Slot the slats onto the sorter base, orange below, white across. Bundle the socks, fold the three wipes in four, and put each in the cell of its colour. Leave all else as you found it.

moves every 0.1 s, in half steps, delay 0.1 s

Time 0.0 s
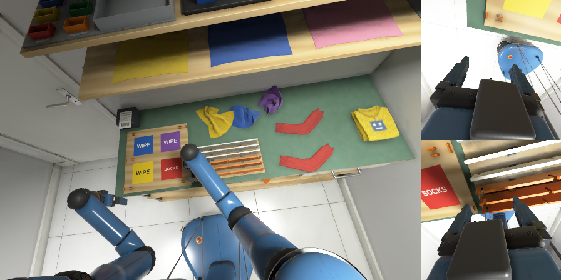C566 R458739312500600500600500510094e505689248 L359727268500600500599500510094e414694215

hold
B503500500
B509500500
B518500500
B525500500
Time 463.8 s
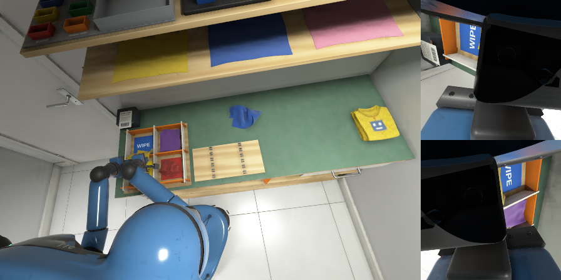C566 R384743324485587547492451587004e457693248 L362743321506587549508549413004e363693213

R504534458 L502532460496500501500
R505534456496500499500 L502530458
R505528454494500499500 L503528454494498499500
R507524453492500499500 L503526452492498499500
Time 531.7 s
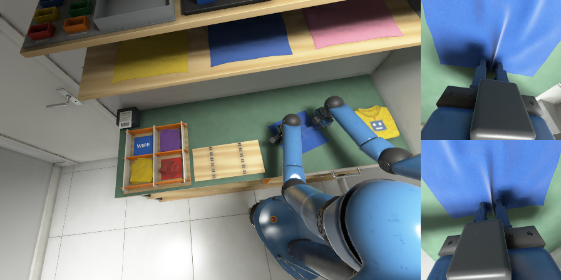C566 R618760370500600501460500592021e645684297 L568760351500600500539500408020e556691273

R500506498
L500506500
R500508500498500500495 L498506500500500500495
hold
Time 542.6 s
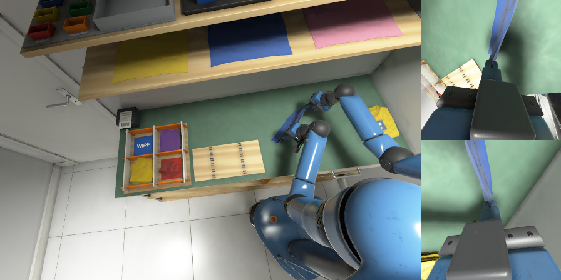C566 R604739388466590528431456557003e649686294 L570739347466589529569545443003e557694257

R525526480509500509500 L526526478507500509500
R523526479509500509500 L525526480507500509500
R523526479509500509500 L523526479509500509500
R525526480509500509500 L523526479509500509500
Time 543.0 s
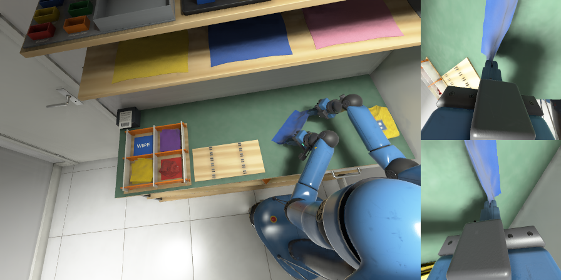C566 R610746383459584534435446554003e653690285 L576746342458584535565554446003e557694254

R525526480509500509500 L525526480509500509500
R525526480508500511500 L525526480509500509500
R525526480508500511500 L525526480507500509500
R526526478509500509500 L525524480507500509500
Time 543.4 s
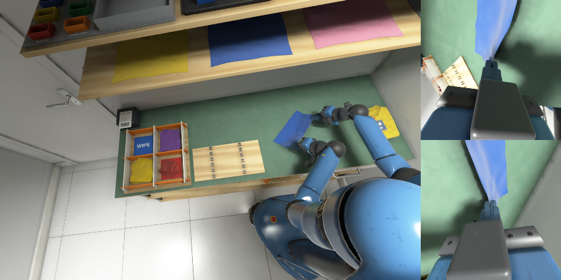C566 R615751379453579539439439550003e657692277 L581751338453579539561562450003e558694254

R523522479507500507500 L523520481507500507500
R519518483505500507500 L519518483505500507500
R514514488503500505500 L514514486503500505500
R511508492504500503500 L511510492502500502500
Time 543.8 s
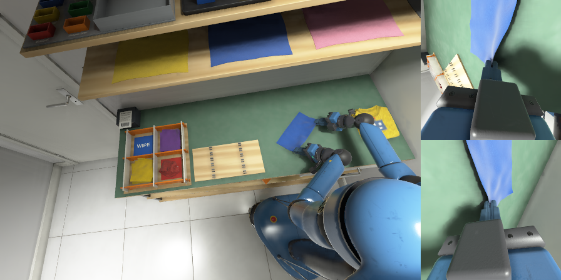C566 R620756375448574542443433547003e658693272 L586756334448574543557567453003e560694254

R505504495502500502500 L507504497
hold
hold
hold
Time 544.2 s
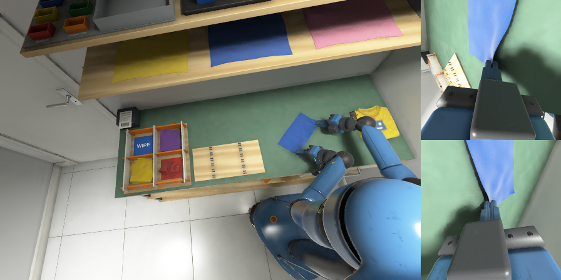C566 R621757374448573543443432547003e659694271 L587756333448574543557568453003e561694255

hold
L498500500502500502500
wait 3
R500500500500500500511 L500500498500500500511
hold
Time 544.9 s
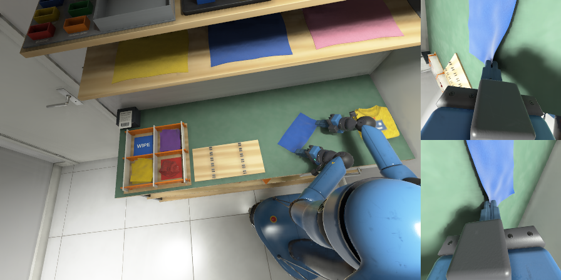C566 R621757374448573543443432547003e659694271 L587757333447573544556568453003e561694255

hold
L500498500
hold
hold
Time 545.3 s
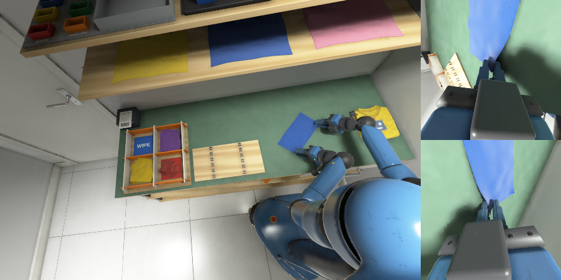C566 R621757374448573543443432547014e659694271 L587756333447573544556568453014e561694255

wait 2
R509494491500500500503 L511496492500500500503
R521490483500502500509 L519490485498500498509
R523484479496506497500 L518484489497506495500
R519476479491508493517 L511478496493512491510
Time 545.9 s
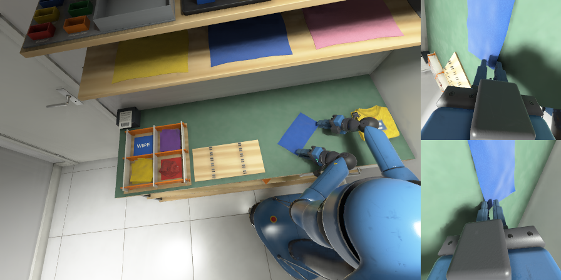C566 R624755371449574543444433549022e659694267 L590754331449574544556567452023e561694254

R511472481486512488500 L501472508490516486500
R505470483482518487507 L491470519487522482507
R500474484482522487500 L488474525485526481500
R498480484481522489504 L488480526486526486504
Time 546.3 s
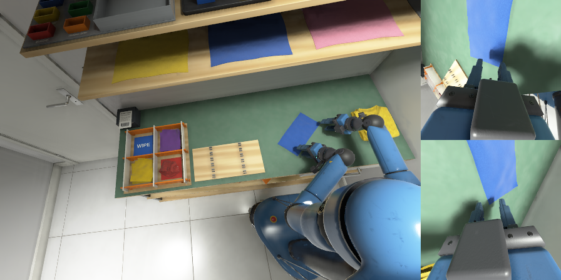C566 R626748366463585539446447565042e659694265 L589748335469585542554553434042e555695250

R496486485483524493500 L490484529485528490500
R496488487484526496505 L489490531485530490505
R492492487483528495500 L489492533487530490500
R490494488483528495504 L487494534487530492505
